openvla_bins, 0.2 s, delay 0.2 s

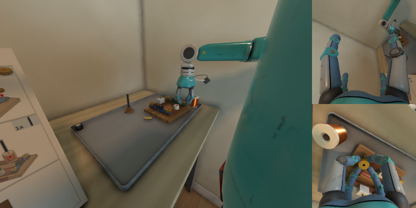R 137 -14 516, 0 91 42, -83 23 -51, 27, tips 0 -20 123, 20 0 123, 0 20 123, -19 0 122. L -193 -194 8, 38 -31 87, 88 42 -23, 126, tips 0 73 123, 73 0 123, 0 -73 123, -73 0 123. Base. Head -51 24. Camera 251, 0 -91 -41

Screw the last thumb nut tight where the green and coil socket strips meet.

129 127 128 127 73 103 59 128 126 128 129 128 128 128 130 128 128 128 128 128 128 128 128 128 128 255 128 128 128 128 128 128 128 128 128 128 128 128 128 128 128 128 128
